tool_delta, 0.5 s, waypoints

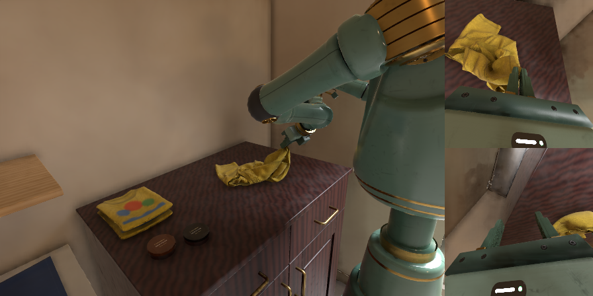R 382 317 1153, -17 99 2, -10 0 -99, 66. L 224 350 945, -37 70 62, 85 -2 53, 5. Base. Camera 487, -2 35 94, 100 6 0

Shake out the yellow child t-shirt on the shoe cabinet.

R500500500 L441548501495480505501 B500500500
